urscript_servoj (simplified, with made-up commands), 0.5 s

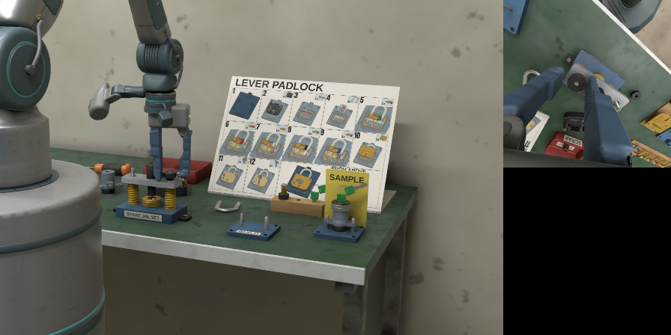R joints -7 37 118 -1 25 -22, 500 58 100, 0 0 -100, -49 87 0, 38. Torso joints 248. Base. Camera -743 -943 518, 82 51 -25, 53 -85 1
servoj([-0.1258, 0.6516, 2.0547, -0.0099, 0.4359, -0.3799])
rq_move(147)
set_torso([0.248])
set_base([0.000, 0.000, 0.0000])

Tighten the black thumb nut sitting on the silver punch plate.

servoj([-0.0906, 0.6373, 2.0913, 0.0020, 0.4101, -1.5901])
rq_move(155)
set_base([0.000, 0.000, 0.0001])
